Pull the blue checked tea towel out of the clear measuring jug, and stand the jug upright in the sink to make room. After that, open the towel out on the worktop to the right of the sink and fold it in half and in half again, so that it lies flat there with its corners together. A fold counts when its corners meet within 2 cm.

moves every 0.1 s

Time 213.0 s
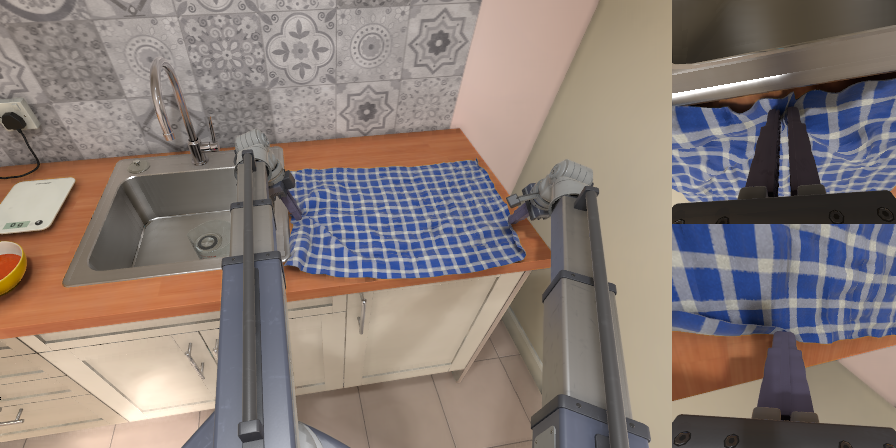C546 R620672420497591541490459591000e612615372 L476673425536593502493500600007e457615399

hold
hold
hold
R500496501504500500500
R501491501509500500500
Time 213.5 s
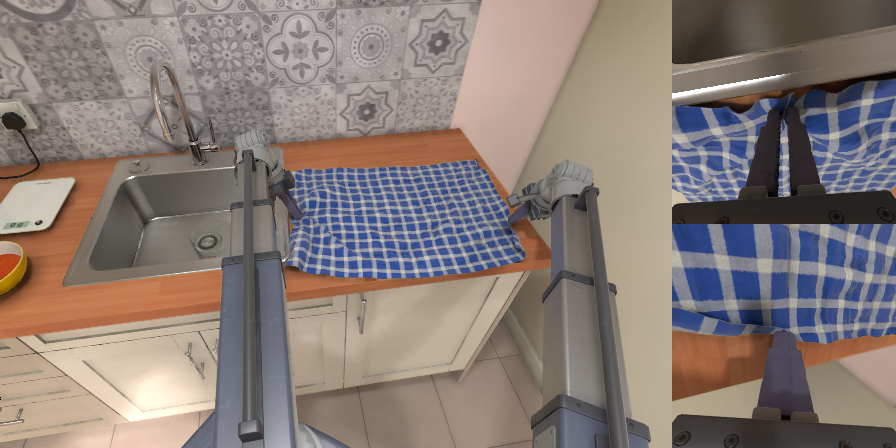C546 R620671420497590543490457590000e612615371 L476673425536593502493500600007e457615399

R499485497513500501500
R495482493515500501500
R485483484514500501500
R477487476510500501500
R474493469
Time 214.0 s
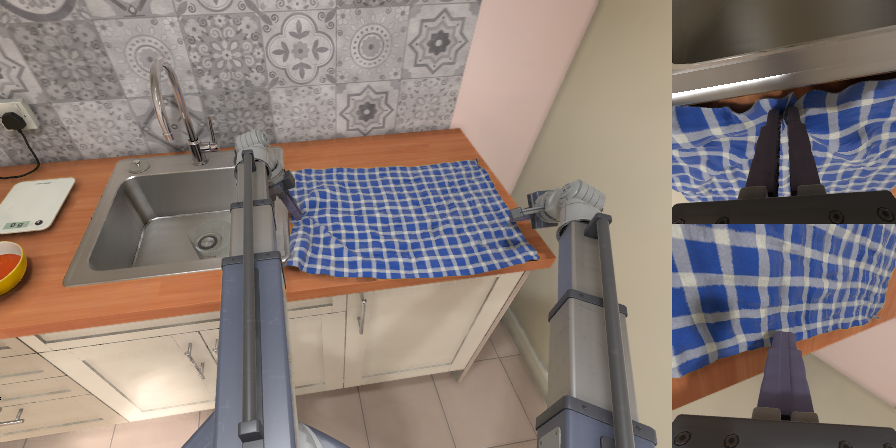C546 R615664414496579562491438578000e607615353 L476673425536593502493500600007e457615399

R476498467501500500500
R480504464497500499500
R483509462493500499500
R488514467488500500500
R493517476485500500500
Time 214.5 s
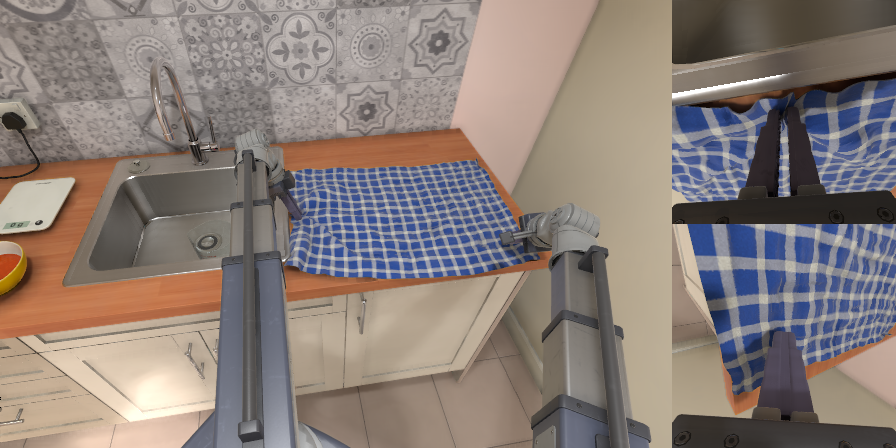C546 R606666397496581558491442581000e598615338 L476673425536593502493500600007e457615399

R498516487485500499500
R502513494487500499500
R507507499492500499500
R513503502
R518500503499500500500
